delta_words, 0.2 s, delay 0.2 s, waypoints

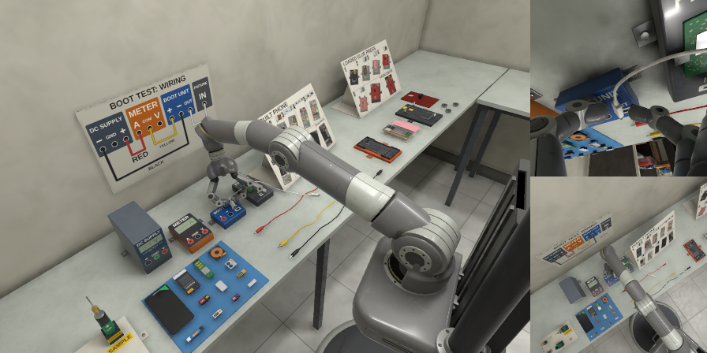R -174 858 902, 21 90 -39, 95 -10 28, 23, tips 0 -25 158, 30 123 159, 0 22 160, -30 125 157. Base. Camera 1721, -4 63 77, 100 6 0

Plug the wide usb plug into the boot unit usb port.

R down 8 tipaway 0 open 1t500500500i500503497m500500500r500501499 B500500500
